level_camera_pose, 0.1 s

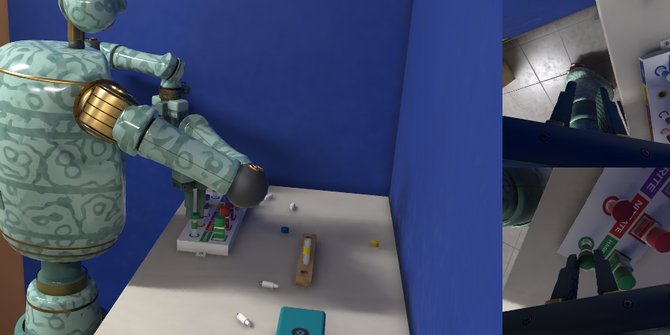R -109 641 1570, 0 100 0, 80 0 60, 21. L -218 555 1944, -1 100 0, 77 1 -64, 28. Base. Camera 731, 2 31 95, 100 -5 0
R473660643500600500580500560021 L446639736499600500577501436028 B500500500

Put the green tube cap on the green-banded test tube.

R473660642500600500580500560036
